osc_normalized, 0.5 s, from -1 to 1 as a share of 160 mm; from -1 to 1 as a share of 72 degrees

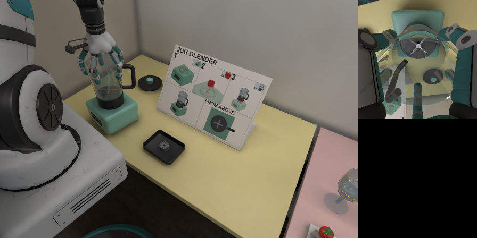R 405 338 248, 0 0 -100, 85 53 0, 110, tips 0 -63 147, 62 -21 146, 38 52 146, -35 49 147, -57 -19 146. Base. Camera 39 -332 718, 55 46 -70, 67 -74 3

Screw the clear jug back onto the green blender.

[-0.011, -0.004, -0.006, -0.003, -0.001, -0.563, -0.20, 0.000, 0.000, 0.000, 0.000, 0.000, 0.000, 0.000, 0.000, 0.000, 0.000, 0.000, 0.000, 0.000, 0.000, 0.000, 0.000, 0.000, 0.000]
